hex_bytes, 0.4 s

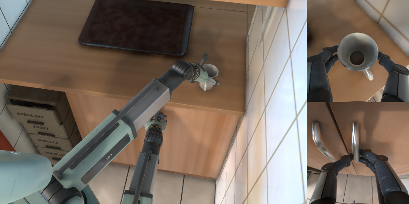R 5 1231 822, 6 56 83, 100 0 -7, 5, tips 0 -16 145, 12 4 146, -12 9 146. L 217 1035 893, 50 71 50, 70 0 -71, 88, tips 0 53 146, 12 -52 147, -12 -52 147. Camera 1945, -1 81 59, 100 1 0

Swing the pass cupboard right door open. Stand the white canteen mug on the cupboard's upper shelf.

800800800800800800FFF8008008008008008008007E97E880080080080080080063B8007B1800800836800800841800
